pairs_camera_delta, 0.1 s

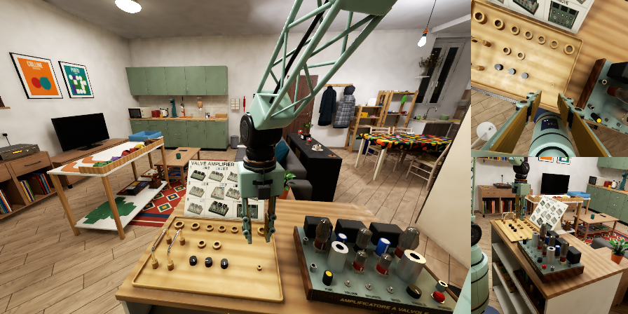R 73 248 543, 3 94 34, 100 -6 7, 46. Base. Head -17 20. Camera 1485, 0 -94 -34

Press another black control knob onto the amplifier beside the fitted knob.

position x=-57 y=+1 z=+14 rotation rx=+0.0 ry=-2.6 rz=+1.2 | base forward=+0 left=+0 turn_left=+0.0
